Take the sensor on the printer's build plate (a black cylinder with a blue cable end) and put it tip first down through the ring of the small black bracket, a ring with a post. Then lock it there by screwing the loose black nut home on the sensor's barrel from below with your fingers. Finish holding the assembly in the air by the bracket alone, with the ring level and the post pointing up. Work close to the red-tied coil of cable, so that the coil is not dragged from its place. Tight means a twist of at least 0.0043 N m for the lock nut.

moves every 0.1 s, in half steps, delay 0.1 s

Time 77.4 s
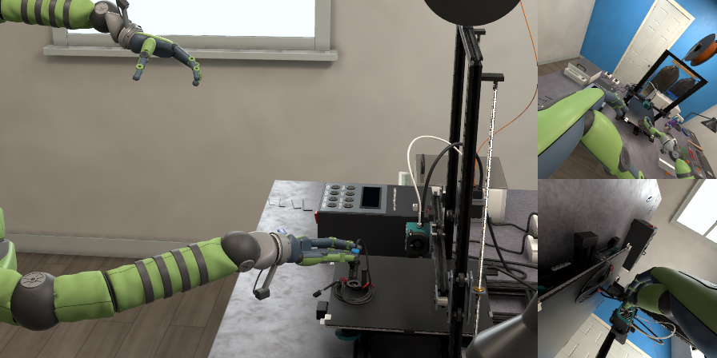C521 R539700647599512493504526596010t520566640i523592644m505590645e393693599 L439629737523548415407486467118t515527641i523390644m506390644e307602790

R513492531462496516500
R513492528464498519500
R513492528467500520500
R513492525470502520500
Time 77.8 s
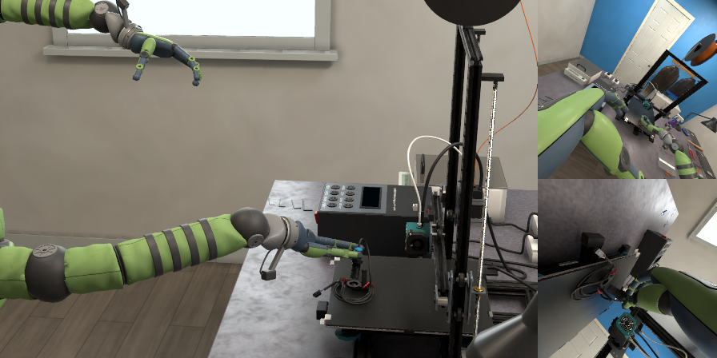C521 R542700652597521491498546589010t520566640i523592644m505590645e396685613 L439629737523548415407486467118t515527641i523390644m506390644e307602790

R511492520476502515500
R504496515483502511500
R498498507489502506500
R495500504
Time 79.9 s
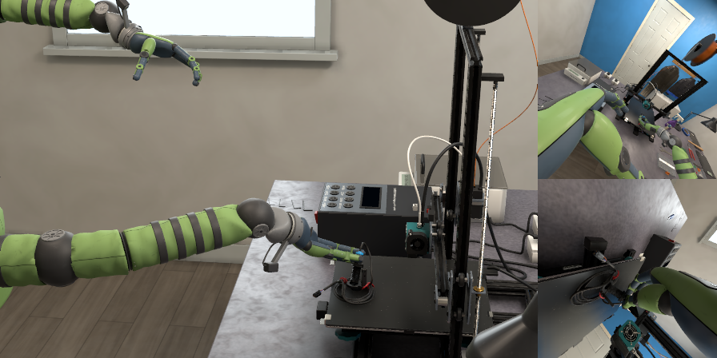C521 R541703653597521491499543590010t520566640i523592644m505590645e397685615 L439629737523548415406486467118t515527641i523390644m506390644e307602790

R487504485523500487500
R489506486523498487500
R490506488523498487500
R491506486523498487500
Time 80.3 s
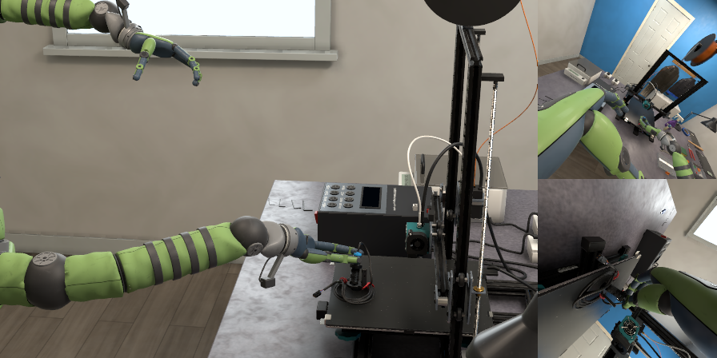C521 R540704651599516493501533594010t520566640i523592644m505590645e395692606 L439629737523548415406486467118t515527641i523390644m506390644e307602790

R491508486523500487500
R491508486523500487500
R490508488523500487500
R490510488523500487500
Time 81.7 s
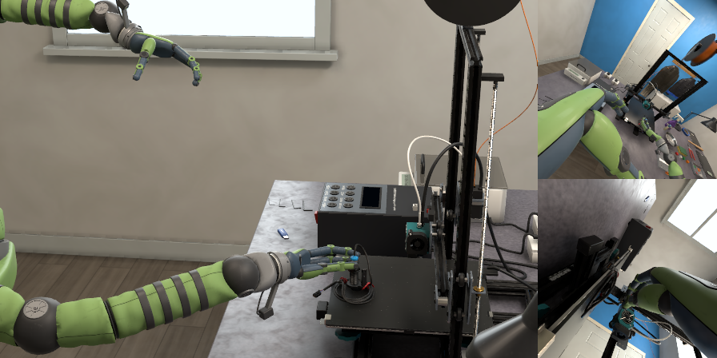C521 R538706647600504496504510599010t520566640i523592644m505590645e391708598 L439629737523548415406486467118t515527641i523390644m506390644e307602790

R505500496
R506500498
hold
hold
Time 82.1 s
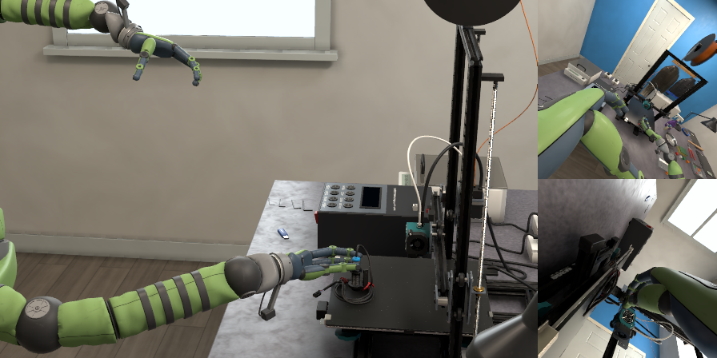C521 R539707647600504496504510599010t520566640i523592644m505590645e392708600 L439629737523548415407486467118t515527641i523390644m506390644e307602790

hold
hold
hold
hold
R499496498
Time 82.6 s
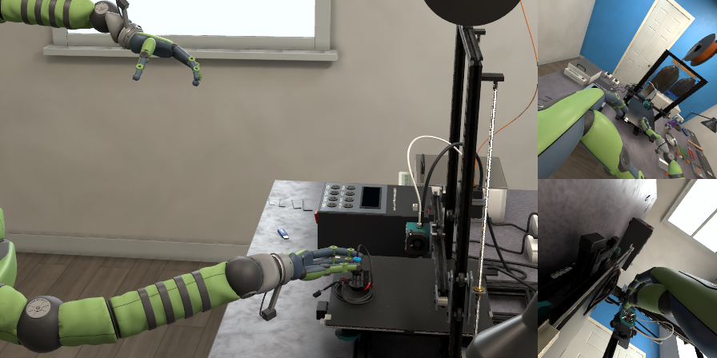C521 R539707647600504496504510599010t520566640i523592644m505590645e392708600 L439629737523548415406486467118t515527641i523390644m506390644e307602790

R500496497
hold
hold
R497498500
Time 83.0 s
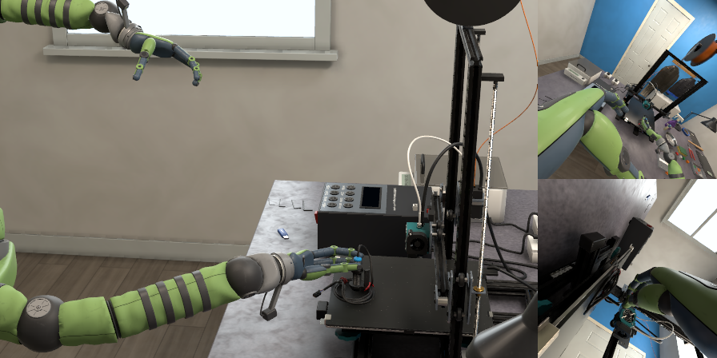C521 R540707646600504496504510599010t520566640i523592644m505590645e392708601 L439629737523548415406486467118t515527641i523390644m506390644e307602790

hold
hold
hold
R497500500
hold
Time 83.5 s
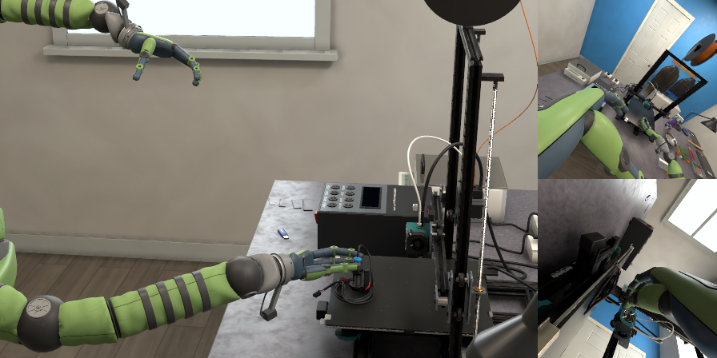C521 R540707646600504496504510599010t520566640i523592644m505590645e392708601 L439629737523548415406486467118t515527641i523390644m506390644e307602790

R498502501
R500502500
hold
R499502498
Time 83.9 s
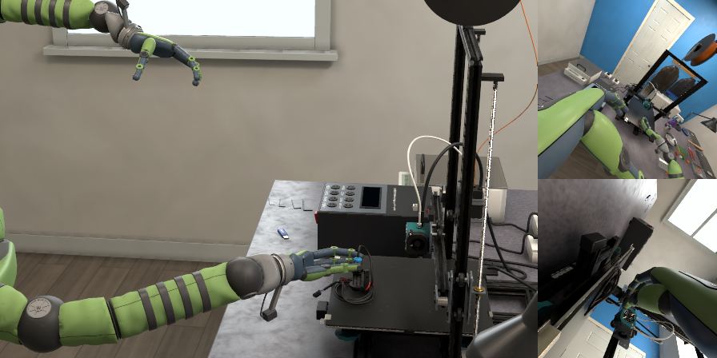C521 R540707647600504496504509599010t519566640i522592644m505590645e392709601 L439629737523548415406486467118t515527641i523390644m506390644e307602790

hold
R496504498
hold
hold
R497498500500500500500
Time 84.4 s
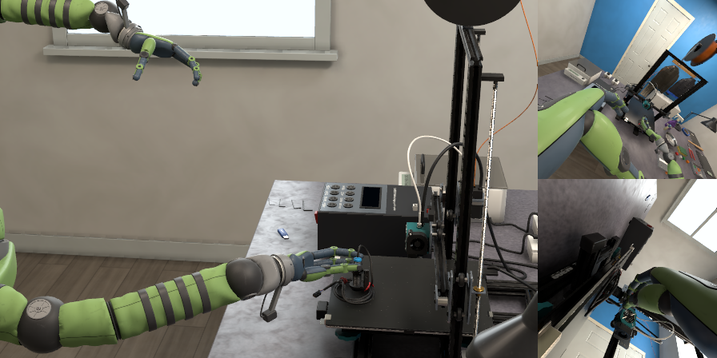C521 R540707647600504496504509600010t519566640i522592644m505590645e392709601 L439630737523548415406486467118t515527641i523390644m506390644e307602790

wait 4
R499498498
hold
R499496498
R497494500
R498494501
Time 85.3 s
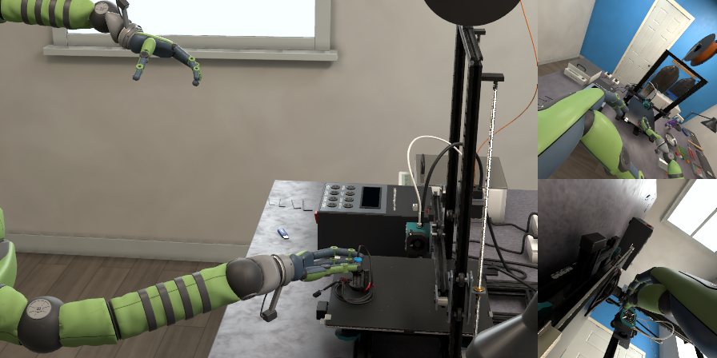C521 R540707647600504496504509600010t519566640i522592644m505590645e392709601 L439629737523548415406486467118t515527641i523390644m506390644e307602790

hold
hold
hold
hold
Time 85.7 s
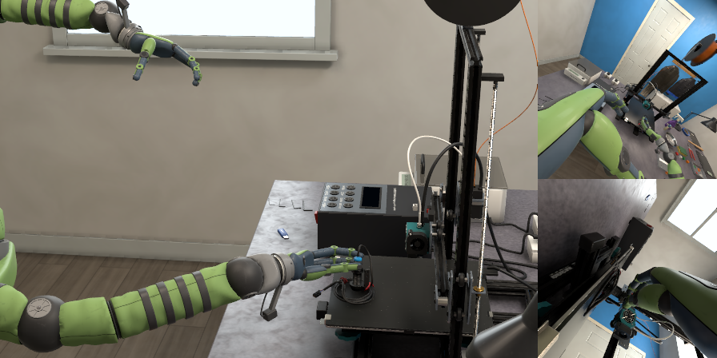C521 R540707647600504496504509600010t520566640i522592644m505590645e392708601 L439629737523548415406486467118t515527641i523390644m506390644e307602790

hold
R500498500
R500500500
hold
R497500500
R497502500
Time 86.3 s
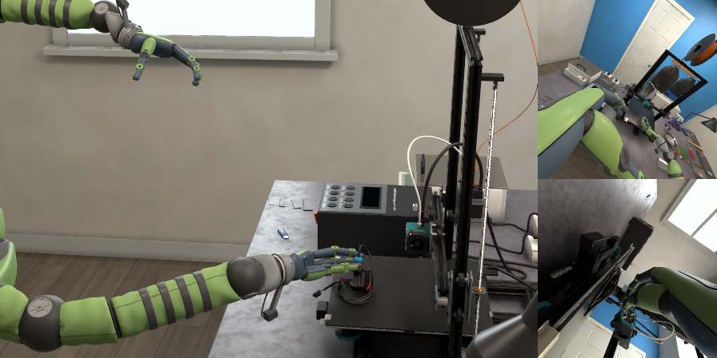C521 R540707647600504496504509600010t519566640i522592644m505590645e392709602 L439629737523548415406486467118t515527641i523390644m506390644e307602790

hold
hold
R497502500
R497504500
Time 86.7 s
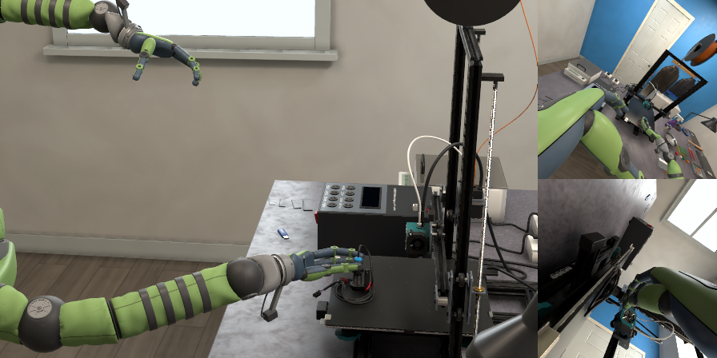C521 R540707647600504496504509600010t519566640i522592644m505590645e392709602 L439629737523548415406486467118t515527641i523390644m506390644e307602790

hold
hold
R497498500500500500500
hold
hold
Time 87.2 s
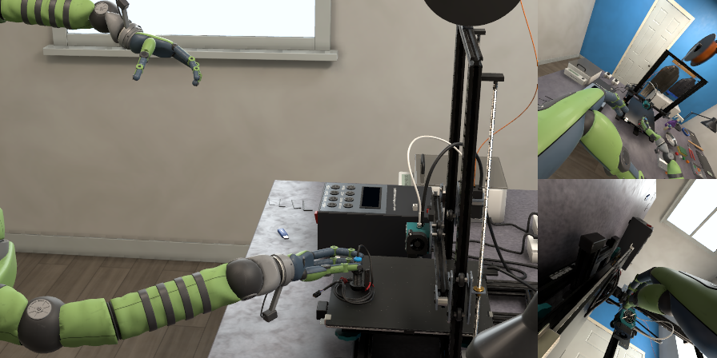C521 R540707647600504496504508600010t519566640i522592644m505590645e392709601 L439630737523548415406486467118t515527641i523390644m506390644e307602790

R499498498
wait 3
R497496500
R497494500
R499494498497500500500
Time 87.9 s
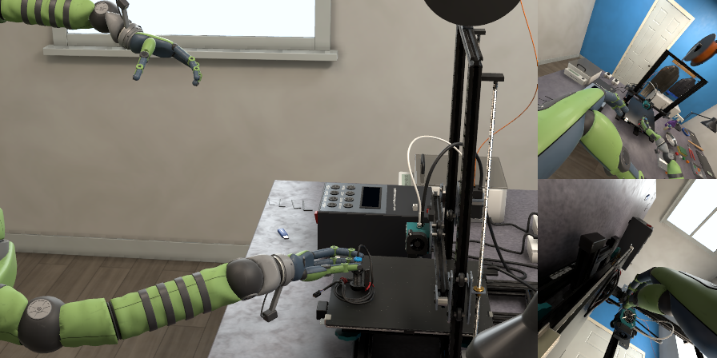C521 R540707647600504496504508600010t519566640i522592644m505590645e392709601 L439629737523548415406486467118t515527641i523390644m506390644e307602790

R497492497496500501500
R497492497494500499500
R497494500491500502500
R498494504488500502500
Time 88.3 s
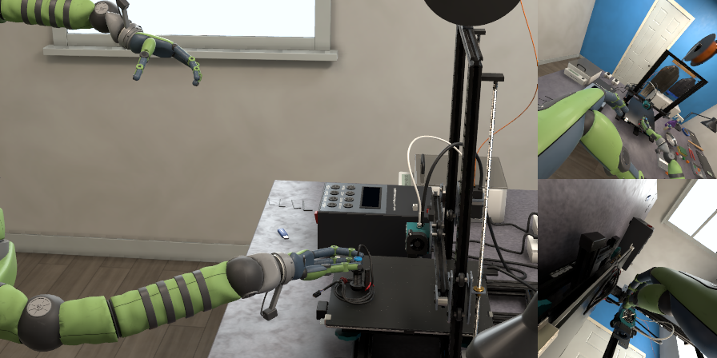C521 R540706647600504496504511599010t520566640i522592644m505590645e392707601 L439629737523548415406486467118t515527641i523390644m506390644e307602790

R499492508484500503500
R499490511481500502500
R500492513480500504500
R499492511480500504500
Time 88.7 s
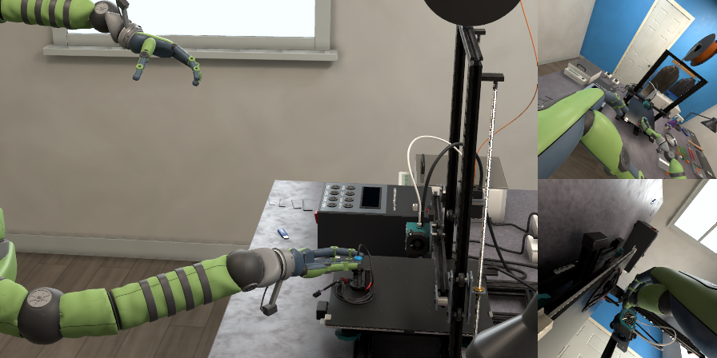C521 R540706648600505495503520598010t520566640i522592644m505590645e393702601 L439629737523548415406486467118t515527641i523390644m506390644e307602790

R499492511481500502500
R499492508483500501500
hold
hold
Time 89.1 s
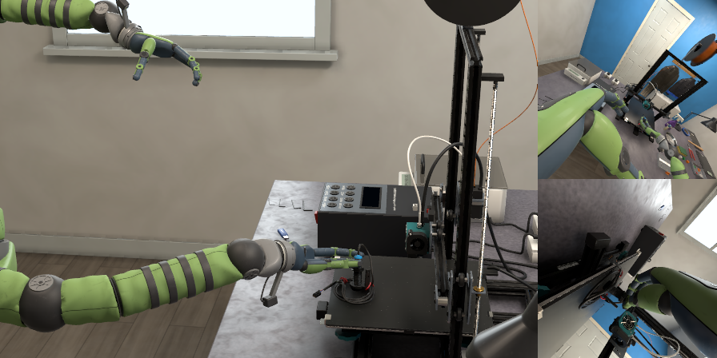C521 R540705650600506495503530595010t520566640i522592644m505590645e394697603 L439629737523548415406486467118t515527641i523390644m506390644e307602790

hold
hold
hold
R497498500
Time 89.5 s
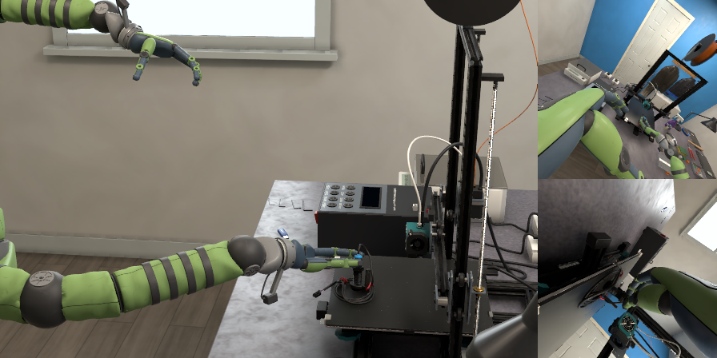C521 R540705650600506495503531595010t520566640i522592644m505590645e394697603 L439629737523548415406486467118t515527641i523390644m506390644e307602790

R497500503
hold
R497500505
R497498505503502500500
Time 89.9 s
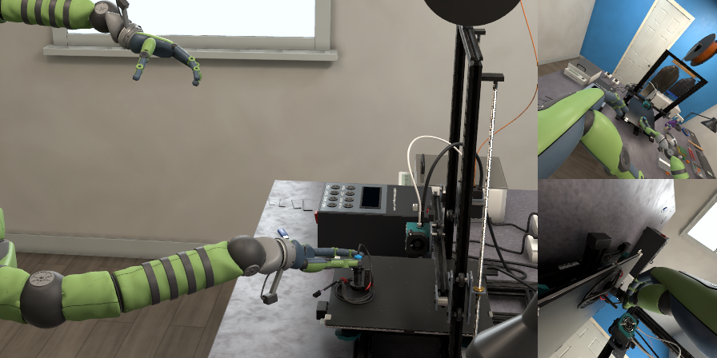C521 R540705650600506495503531595010t519566640i522592644m505590645e394697603 L439629737523548415406486467118t515527641i523390644m506390644e307602790

R497500503506502501500
R497500497510500500500
R496502493513500497500
R497504490516500497500
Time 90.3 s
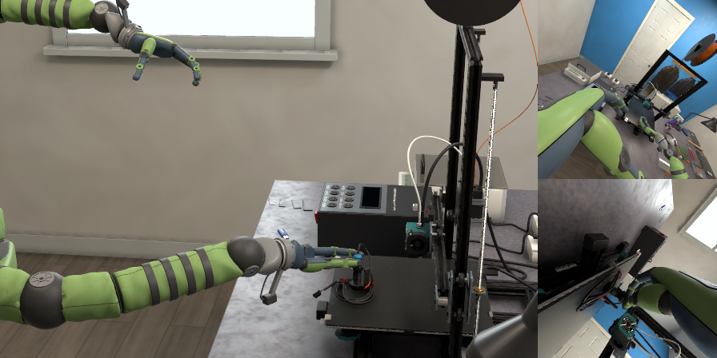C521 R540706650600506495504526596010t520566640i522592644m505590645e394698602 L439629737523548415406486467118t515527641i523390644m506390644e307602790

R495504491517500496500
R496504493517500496500
R497504490516500497500
R497504490516500497500
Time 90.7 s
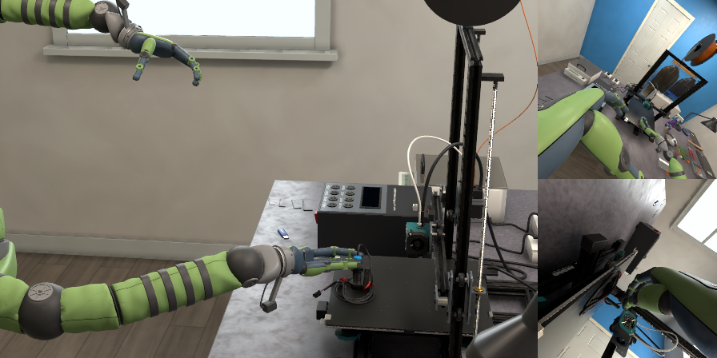C521 R540707649600505495504518598010t520566640i522592644m505590645e393703601 L439629737523548415406486467118t515527641i523390644m506390644e307602790

R497504490516500497500
R496504493516500497500
R496504493515500496500
R496502493512500498500
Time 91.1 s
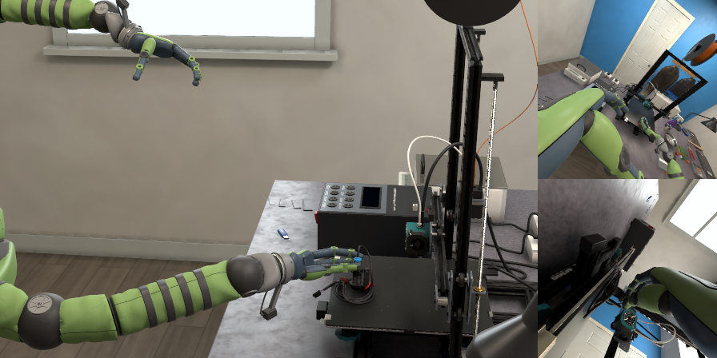C521 R540707647600505496504509600010t520566640i522592644m505590645e392708601 L439629737523548415406486467118t515527641i523390644m506390644e307602790

hold
hold
R499496498502500499500
hold
